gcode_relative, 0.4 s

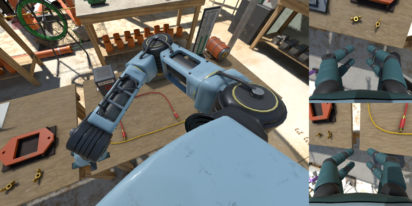R 318 53 179, 30 26 -92, -33 -87 -36, 29, tips 19 -22 131, 19 23 131, -19 23 131, -19 -23 131. L 369 398 161, 39 -3 -92, -16 -99 -4, 29, tips 19 22 131, 19 -23 131, -19 -23 131, -19 23 131. Base. Head -44 56. Camera 103 -47 645, 40 -39 -83, -70 -72 0

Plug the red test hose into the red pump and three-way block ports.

T1 G91 G1 X-37.5 Y-0.8 Z-42.0 A-1.6 B8.5 C17.5 S28.8
T2 G91 G1 X-70.1 Y-4.9 Z-24.7 A-0.5 B18.8 C6.5 S29.1
